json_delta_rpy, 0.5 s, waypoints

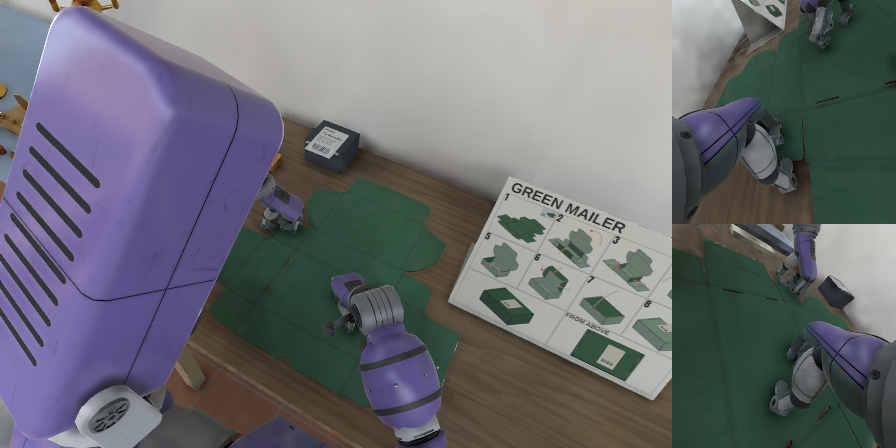R 479 -77 -2, 1 0 -100, 71 71 1, 24, tips 16 19 106, 17 74 107, 6 44 74, -10 40 66. L 597 147 -6, -3 7 -100, -41 91 7, 6, tips 15 -18 107, 20 -35 72, 6 -43 74, -10 -40 66. Base. Camera 88 -220 788, 58 26 -77, 48 -88 6

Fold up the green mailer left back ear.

{"right": {"position": {"x": 0.0, "y": 0.0, "z": -10.0}, "rotation": {"roll": 0.4, "pitch": 0.9, "yaw": 0.0}, "grip": 0.28, "thumb": {"thumb_x": 0.2, "thumb_y": 0.0, "thumb_z": 0.6}, "index": {"index_x": -1.0, "index_y": 2.2, "index_z": 2.8}, "middle": {"middle_x": 0.0, "middle_y": 0.0, "middle_z": 0.2}, "ring": {"ring_x": 0.0, "ring_y": -0.5, "ring_z": 0.2}}, "left": {"position": {"x": 0.4, "y": -11.2, "z": 25.0}, "rotation": {"roll": -0.2, "pitch": 0.1, "yaw": -0.1}, "grip": 0.06, "thumb": {"thumb_x": 1.4, "thumb_y": -1.4, "thumb_z": -0.3}, "index": {"index_x": 0.1, "index_y": 0.0, "index_z": 0.7}, "middle": {"middle_x": 0.0, "middle_y": 0.0, "middle_z": 0.1}, "ring": {"ring_x": 0.0, "ring_y": 0.0, "ring_z": 0.1}}, "base": {"forward": -0.1, "left": 0.0, "turn_left": 0.0}}
